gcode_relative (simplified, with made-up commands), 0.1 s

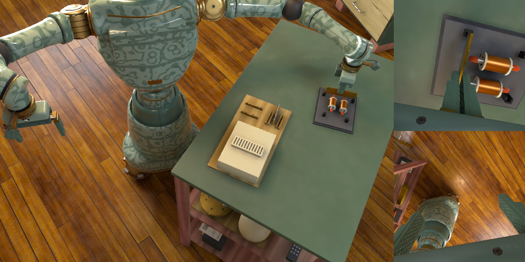R 522 -355 1150, 0 0 -100, 0 -100 0, 110. L 381 706 948, 5 5 -100, 86 -50 2, 3. Base. Camera 1148 -26 2014, -54 11 -84, 19 98 1

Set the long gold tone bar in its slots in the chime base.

T2 G91 G1 X-0.5 Y0.0 Z-0.6 A-0.6 B0.4 C0.0 S0.0
